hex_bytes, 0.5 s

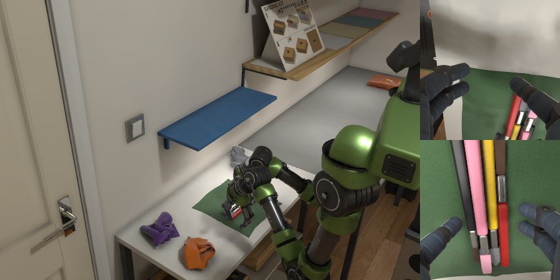R 145 1055 1355, 0 100 0, 78 0 -62, 64, tips 0 -41 146, 12 40 147, -12 40 147. L 111 1029 1195, 0 100 0, -80 0 61, 45, tips 0 31 145, 12 -31 146, -12 -31 146. Camera 1093, 1 50 87, 100 -1 0

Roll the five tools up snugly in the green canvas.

9A59F47B88008008009B98008417EB8007C08018007C080171476486780480081FB848007E37F88008187F880080F7FD
